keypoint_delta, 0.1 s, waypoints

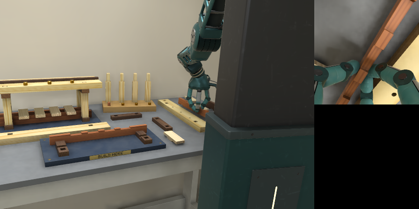R 194 388 1265, 0 100 0, -90 0 -43, 7, tips 0 -20 153, 6 4 152, -8 4 150. Base. Camera 425, 1 28 96, 100 -5 0

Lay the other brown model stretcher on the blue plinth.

R491464491493500495506500501t500511495i492493495m504496498 B500500500
